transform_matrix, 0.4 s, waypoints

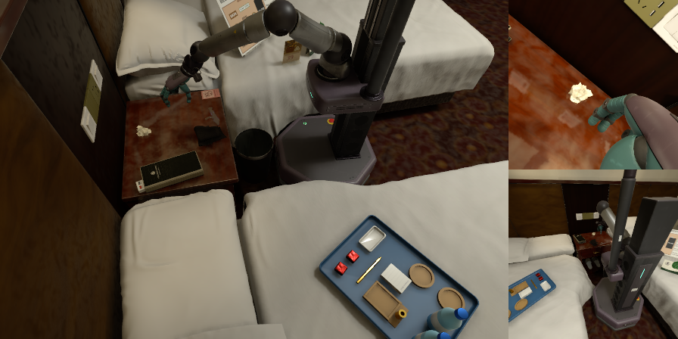R 704 38 674, 6 1 -100, 99 15 6, 68, tips 15 5 124, 24 88 125, 6 88 125, -10 40 66, -21 39 59. Base. Camera 476 1063 1546, -5 -59 -80, -100 10 -1
matrix: -0.150 0.987 0.055 0.704 0.989 0.150 0.008 0.038 -0.001 0.056 -0.998 0.674; gripper: 0.068; thumb: 0.015 0.005 0.124; index: 0.024 0.088 0.125; middle: 0.006 0.088 0.125; ring: -0.010 0.040 0.066; little: -0.021 0.039 0.059
base: 0.000 0.000 0.000

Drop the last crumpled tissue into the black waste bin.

matrix: -0.106 0.989 0.100 0.874 0.994 0.106 0.011 0.090 0.000 0.101 -0.995 0.660; gripper: 0.067
